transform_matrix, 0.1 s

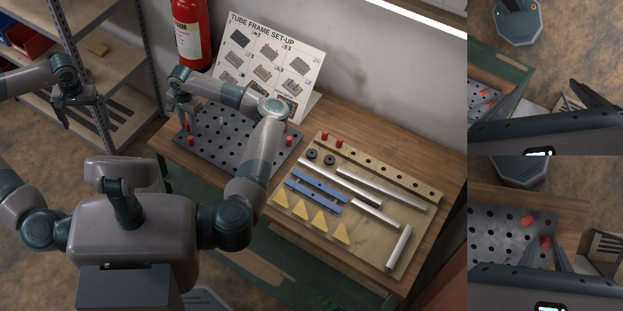R 646 -77 57, 0 0 -100, 59 81 0, 35. L 524 238 237, 0 0 -100, 0 100 0, 128. Base. Camera -490 -259 1510, 57 1 -82, -2 -100 -2
right matrix: -0.811 0.585 0.001 0.646 0.585 0.811 -0.003 -0.077 -0.002 -0.002 -1.000 0.057; gripper: 0.035
left matrix: -1.000 -0.001 -0.002 0.524 -0.001 1.000 -0.001 0.238 0.002 -0.001 -1.000 0.237; gripper: 0.128
base: 0.000 0.000 0.000

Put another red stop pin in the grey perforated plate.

right matrix: -0.811 0.585 0.000 0.646 0.585 0.811 -0.004 -0.076 -0.002 -0.003 -1.000 0.068
left matrix: -1.000 -0.001 -0.001 0.524 -0.001 1.000 0.000 0.238 0.001 0.000 -1.000 0.237
